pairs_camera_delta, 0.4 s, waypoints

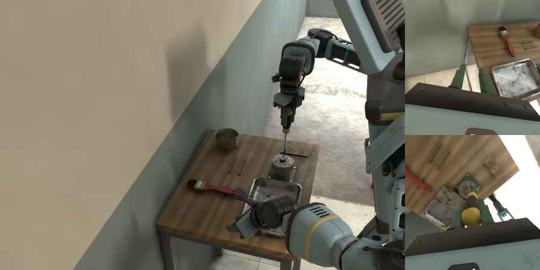R 307 -52 1465, 6 82 57, 77 -40 49, 29. L 92 252 1153, -46 32 83, 69 -46 56, 31. Base. Camera 1053, -7 -82 -57

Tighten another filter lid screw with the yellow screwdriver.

R: position x=+3 y=-3 z=+4 rotation rx=-3.3 ry=-44.4 rz=-31.3 grip=-28 | L: position x=+0 y=+0 z=+0 | base forward=+0 left=+0 turn_left=+0.0
